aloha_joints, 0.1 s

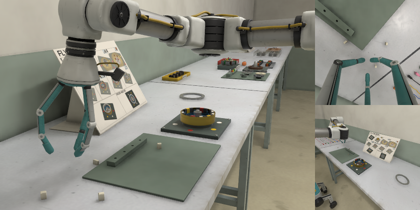R joints 92 15 -79 93 80 -94 -23, 641 76 80, 10 9 -99, -18 98 7, 39, tips 0 -16 199, 13 8 200, -40 23 199. Torso joints 256. Base. Camera 207 598 356, 39 -88 -26, -91 -41 0
[1.601, 0.254, -1.381, 1.623, 1.405, -1.633, -0.405, 0.22, 0.000, -0.016, 0.199, 0.013, 0.008, 0.200, -0.040, 0.023, 0.199, 0.256, 0.000, 0.000, 0.000]

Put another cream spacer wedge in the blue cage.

[1.605, 0.133, -1.396, 1.474, 1.384, -1.605, -0.467, 0.22, 0.000, -0.016, 0.199, 0.013, 0.008, 0.200, -0.040, 0.024, 0.199, 0.256, 0.000, 0.000, 0.000]
